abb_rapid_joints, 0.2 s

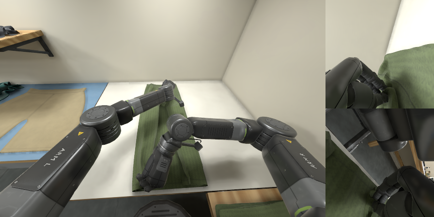R joints 79 29 -81 122 110 -67 -95, 268 35 24, 9 50 -86, -99 17 0, 0, tips 16 41 123, 20 56 125, 5 56 125, -12 51 122, -28 53 110. L joints 89 -6 -91 44 21 -44 39, 767 -63 33, 56 27 -78, -75 57 -34, 1, tips 15 -38 126, 22 -54 127, 3 -53 127, -13 -46 122, -27 -49 109. Torso joints 187. Base. Head -3 35. Camera 161 -6 472, 71 -4 -70, -5 -100 1
T_ROB_R: MoveAbsJ [79.5,29.3,-80.8,121.7,109.8,-66.9,-95.5], vmax, fine, tool0;
T_ROB_R: g_MoveTo 0.2;
T_ROB_R: Set_thumb [15.6,40.7,122.7];
T_ROB_R: Set_index [20.3,56.0,125.0];
T_ROB_R: Set_middle [4.5,55.7,124.5];
T_ROB_R: Set_ring [-12.4,51.4,121.9];
T_ROB_R: Set_little [-27.6,52.9,109.5];
T_ROB_L: MoveAbsJ [88.5,-5.6,-90.7,43.7,20.6,-43.6,38.7], vmax, fine, tool0;
T_ROB_L: g_MoveTo 0.7;
T_ROB_L: Set_thumb [14.7,-37.9,125.7];
T_ROB_L: Set_index [21.5,-54.4,126.8];
T_ROB_L: Set_middle [3.5,-52.9,127.4];
T_ROB_L: Set_ring [-12.8,-46.5,121.7];
T_ROB_L: Set_little [-27.2,-49.3,109.1];
Set_torso [186.8];
Set_base [0.0,0.0,0.0];
Set_head [-3.0,35.4];

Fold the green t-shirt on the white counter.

T_ROB_R: g_MoveTo 2.6;
T_ROB_R: Set_thumb [15.6,36.2,122.7];
T_ROB_R: Set_index [20.8,59.5,124.5];
T_ROB_R: Set_middle [4.0,61.2,125.0];
T_ROB_R: Set_ring [-12.4,60.0,121.9];
T_ROB_R: Set_little [-28.1,62.5,109.5];
T_ROB_L: g_MoveTo 0.0;
T_ROB_L: Set_thumb [15.3,-40.4,122.7];
T_ROB_L: Set_index [20.6,-56.4,125.3];
T_ROB_L: Set_middle [4.0,-57.9,124.9];
T_ROB_L: Set_ring [-13.3,-58.1,122.1];
T_ROB_L: Set_little [-28.2,-59.8,110.1];
Set_head [-2.9,35.5];
